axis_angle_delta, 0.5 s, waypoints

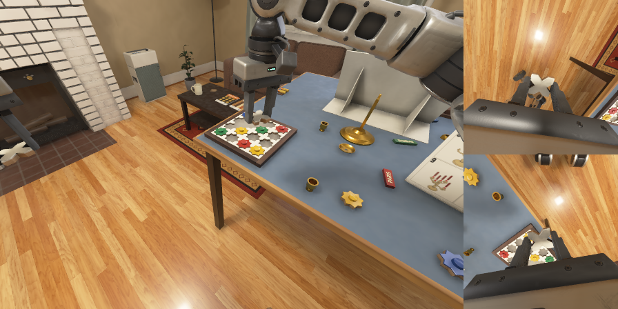R 470 -142 235, 1 1 -100, -26 96 0, 40. L 430 329 234, 0 0 -100, 69 -72 0, 40. Base. Camera 122 -15 443, 73 -13 -67, -18 -98 0

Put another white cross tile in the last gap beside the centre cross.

right position: 0.0 0.0 0.0; gripper: 3.1
left position: 0.0 0.0 0.0; rotation: -0.02 -1.00 0.05 0.1; gripper: 3.0
base: 13.0 -1.3 -11.3
